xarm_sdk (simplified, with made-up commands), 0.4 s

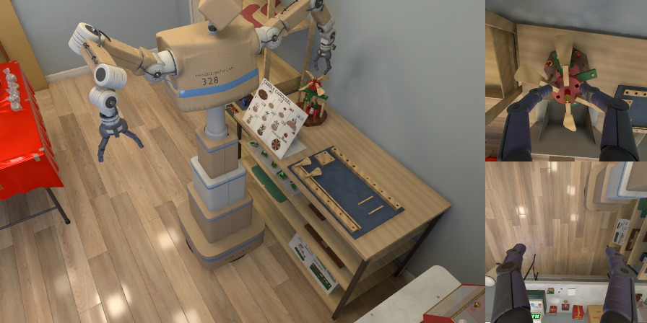R 287 -520 525, 0 0 -100, 0 100 0, 126, tips 0 -74 146, 0 74 147. L -48 727 318, -2 4 -100, 99 16 -1, 43, tips 0 30 146, 0 -30 147. Base. Camera 1283 -609 1417, -59 36 -72, 50 86 2
right.set_servo_cartesian([286.9, -520.0, 525.1, -180.0, -0.1, -180.0])
right.set_gripper_position(850)
right.move_thumb(0.0, -74.4, 146.1)
right.move_index(0.0, 73.7, 146.7)
left.set_servo_cartesian([-48.4, 726.7, 318.3, -179.4, -2.5, 99.4])
left.set_gripper_position(290)
left.move_thumb(0.0, 29.9, 146.2)
left.move_index(0.0, -29.7, 146.5)
base.move(0.0, 0.0, 0.0)

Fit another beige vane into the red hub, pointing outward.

right.set_servo_cartesian([286.9, -520.0, 525.1, -180.1, -0.2, -180.0])
right.move_index(0.0, 73.6, 146.8)
left.set_servo_cartesian([-48.4, 726.9, 325.0, -179.5, -2.4, 99.4])
left.move_thumb(0.0, 29.7, 146.2)
left.move_index(0.0, -30.7, 146.4)
